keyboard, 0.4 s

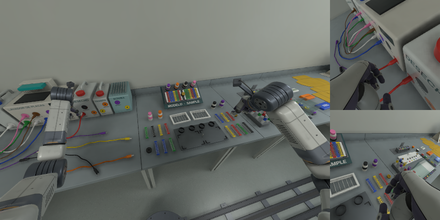R 342 383 399, -22 96 19, 67 0 74, 13, tips 17 28 106, 17 66 108, 6 44 74, -10 40 66, -22 39 60. L -544 489 465, 12 96 27, 98 -15 12, 13, tips 17 -27 106, 17 -67 108, 7 -44 74, -10 -40 66, -22 -39 60. Base. Head 0 43. Camera 580, 0 68 73, 100 0 0

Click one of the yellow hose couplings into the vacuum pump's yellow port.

L> d44 r21 s26 e16 j2
